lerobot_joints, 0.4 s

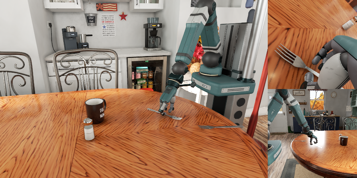R joints -33 26 126 -9 2, 454 283 4, -1 1 -100, 85 52 0, 12, tips 17 28 106, 17 66 107, 6 43 75. Torso joints 489. Camera 747 982 395, -17 -93 -33, -98 19 -2
{"j1.pos": -33.2, "j2.pos": 26.0, "j3.pos": 126.3, "j4.pos": -8.8, "j5.pos": 1.9, "grip.pos": 12, "thumb_x.pos": 17.4, "thumb_y.pos": 28.0, "thumb_z.pos": 106.3, "index_x.pos": 17.4, "index_y.pos": 66.1, "index_z.pos": 107.5, "middle_x.pos": 6.3, "middle_y.pos": 43.4, "middle_z.pos": 74.5, "t1.pos": 489.4}

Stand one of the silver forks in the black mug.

{"j1.pos": -33.2, "j2.pos": 27.0, "j3.pos": 125.6, "j4.pos": -8.9, "j5.pos": 2.0, "grip.pos": 13, "thumb_x.pos": 17.4, "thumb_y.pos": 27.8, "thumb_z.pos": 106.4, "index_x.pos": 17.4, "index_y.pos": 66.5, "index_z.pos": 107.7, "middle_x.pos": 6.2, "middle_y.pos": 43.4, "middle_z.pos": 74.6, "t1.pos": 489.4}
